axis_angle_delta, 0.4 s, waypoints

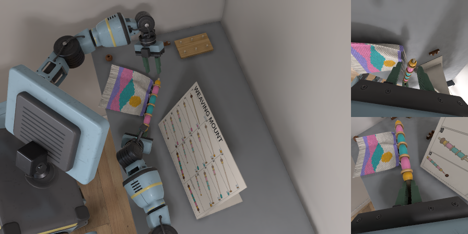R 499 123 46, 43 56 -71, 79 -61 0, 10. L 639 350 110, -7 -53 -85, 72 -61 33, 41. Base. Camera 337 -451 1440, 20 38 -90, 91 -41 3

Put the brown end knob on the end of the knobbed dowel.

right position: 0.9 -0.3 -0.9; rotation: 0.21 -0.40 0.89 2.6; gripper: 0.0
left position: -2.7 3.7 -1.1; rotation: 0.89 -0.27 0.37 16.6
base: 0.0 0.0 0.0
